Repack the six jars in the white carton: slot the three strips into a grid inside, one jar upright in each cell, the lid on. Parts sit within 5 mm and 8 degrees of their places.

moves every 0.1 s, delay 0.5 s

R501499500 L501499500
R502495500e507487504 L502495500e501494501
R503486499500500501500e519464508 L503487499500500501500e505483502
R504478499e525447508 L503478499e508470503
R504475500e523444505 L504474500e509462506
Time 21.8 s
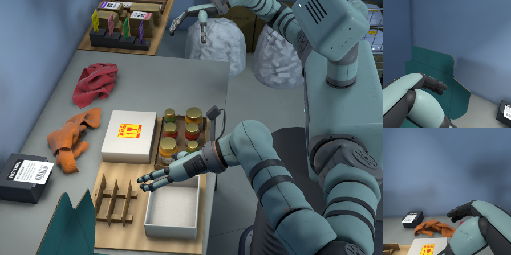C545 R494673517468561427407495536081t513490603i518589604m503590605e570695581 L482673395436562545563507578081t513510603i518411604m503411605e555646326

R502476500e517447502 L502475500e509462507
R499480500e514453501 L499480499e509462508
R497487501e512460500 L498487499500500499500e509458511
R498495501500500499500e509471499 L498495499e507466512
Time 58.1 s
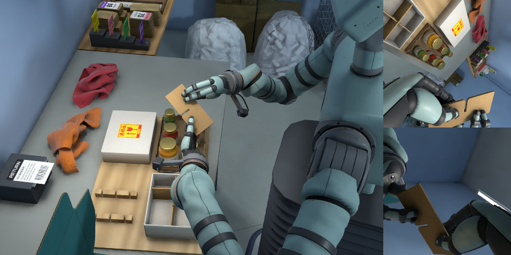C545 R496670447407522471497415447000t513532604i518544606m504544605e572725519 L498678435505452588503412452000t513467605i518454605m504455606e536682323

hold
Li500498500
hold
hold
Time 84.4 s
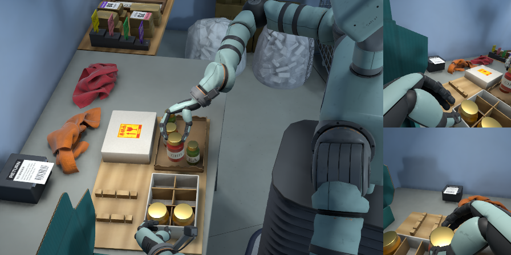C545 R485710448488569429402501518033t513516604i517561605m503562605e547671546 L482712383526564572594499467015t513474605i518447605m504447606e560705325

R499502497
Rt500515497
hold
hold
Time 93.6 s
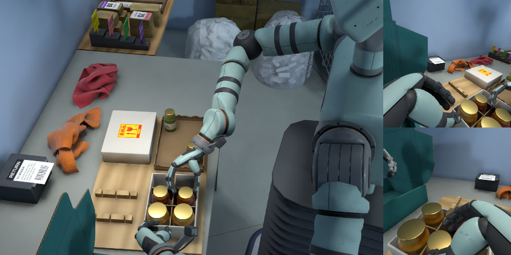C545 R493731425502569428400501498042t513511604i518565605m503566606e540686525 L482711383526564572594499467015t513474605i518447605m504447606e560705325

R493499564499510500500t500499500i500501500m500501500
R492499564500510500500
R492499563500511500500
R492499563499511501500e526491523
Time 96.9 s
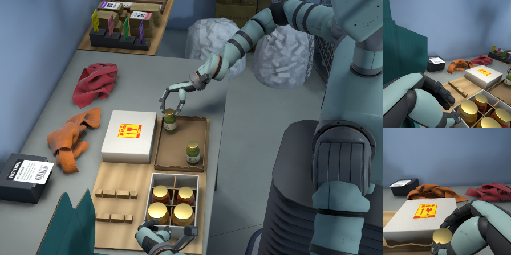C545 R479731499471567431408500539025t513520605i517557605m503559606e569679563 L482711383526564572594499467015t513474605i518447605m504447606e560705325

R498497438499493500500e468506462
R498498440499493500500e471506461
R499499451500494500500e478505465
R500498464500495501500e485502473
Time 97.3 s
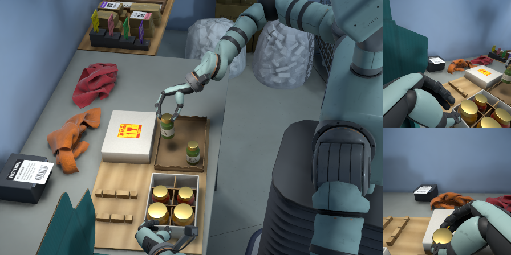C545 R479717476478566429405500530025t513520605i517557605m503559606e557672556 L482711383526564572594499467015t513474605i518447605m504447606e560705325

R500497480
R501498494
R501498500
hold
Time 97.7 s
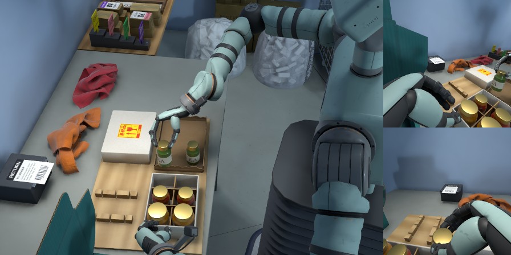C545 R478716448486566426402501519025t513520605i517557605m503559606e543674539 L482711383526564572594499467015t513474605i518447605m504447606e560705325

hold
hold
R502500500503500500500
R502502499505499501500
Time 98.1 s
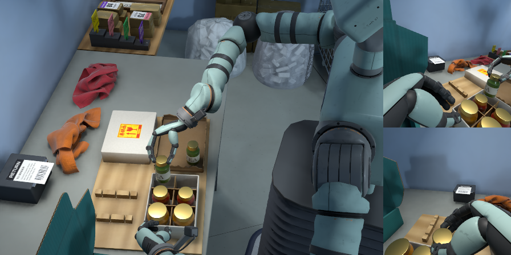C545 R478716437489566426401500515025t513520605i517557605m503559606e539675532 L482711383526564572594499467015t513474605i518447605m504447606e560705325

R501509500504499501500t500514497m501494498
R501517500502500500500
R502521500
R502522501
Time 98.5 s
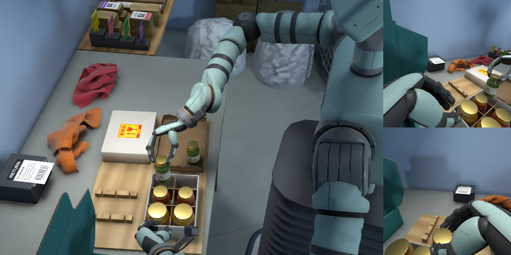C545 R478716437489566426401500515025t513520605i517557605m503559606e539675532 L482711383526564572594499467015t513474605i518447605m504447606e560705325

R501522501
R502520500500500501500e502513495
R502512501e501507496
R501505501t500511497i500494498m500496498e501504498
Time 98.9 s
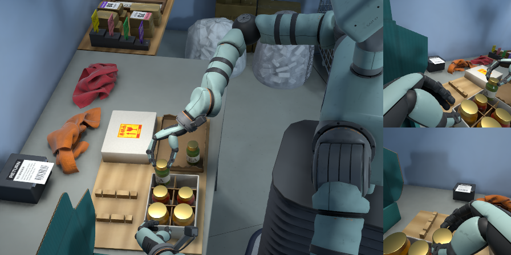C545 R478721437489570430401499514025t513520605i517557605m503559606e539677530 L482711383526564572594499467015t513474605i518447605m504447606e560705325

R501501501t500504499i500498499m500499499e500502498
Rt500499500i500501500m500501500e500501499
Rt500499500i500501500m500501500
Rt500498500i500502500m500502500
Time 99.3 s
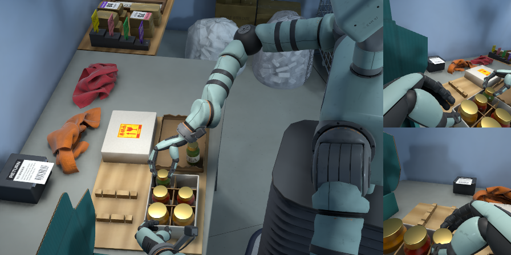C545 R478732437489570430401498514026t513520605i517557605m504559606e540684528 L482711383526564572594499467015t513474605i518447605m504447606e560705325

Rt500498500i500502500m500502500
Rt500496500i500504500m500504500
Rt500497500m500503500
Ri500502500
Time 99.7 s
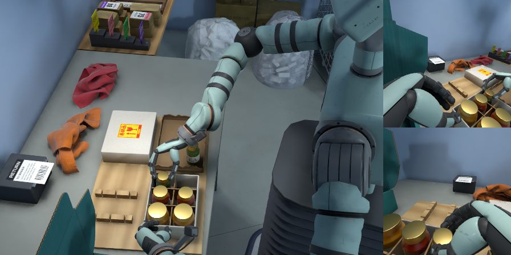C545 R478734437489570430401498514028t513519605i517559605m503560605e541685528 L482711383526564572594499467015t513474605i518447605m504447606e560705325

Rm500499500
Rt500501500m500499500
hold
hold
